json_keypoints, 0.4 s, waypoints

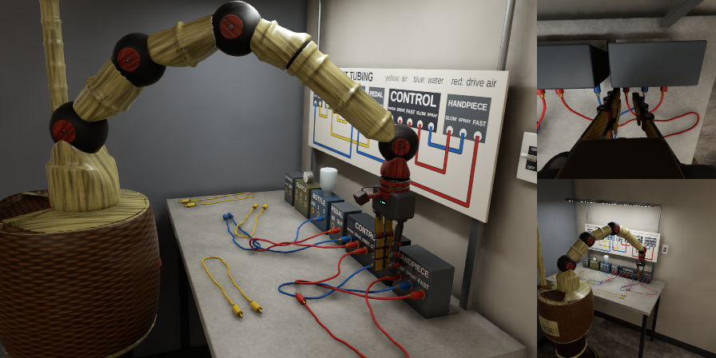R 681 -341 85, 1 0 -100, 0 -100 0, 24. Base. Camera 129 -1084 516, 32 91 -26, 94 -33 2
{"arm": {"points": [680.5, -340.5, 205.5, 681.2, -318.8, 85.4, 681.3, -362.6, 85.5]}, "base": [0.0, 0.0, 0.000]}

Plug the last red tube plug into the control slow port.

{"arm": {"points": [611.9, -326.9, 231.8, 604.2, -306.2, 111.8, 620.8, -346.8, 111.7]}}
